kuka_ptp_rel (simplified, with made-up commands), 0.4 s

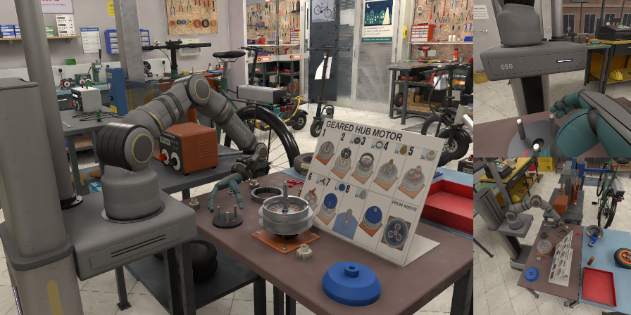R joints -22 63 -15 80 11 96 -127, 348 29 41, -40 -61 -68, -84 55 0, 73, tips 13 -3 105, 18 82 105, 3 82 105. Torso joints 567. Base. Camera -260 -860 520, 57 77 -29, 80 -60 -4

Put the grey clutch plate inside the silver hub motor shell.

PTP_REL {A1 0.13, A2 0.42, A3 0.03, A4 -0.53, A5 0.01, A6 0.10, A7 0.00}
GRIP(39.4)
SET_thumb({thumb_x 0.0, thumb_y 11.0, thumb_z 0.1})
SET_index({index_x 0.0, index_y -9.1, index_z 0.1})
SET_middle({middle_x 0.0, middle_y -11.1, middle_z 0.5})
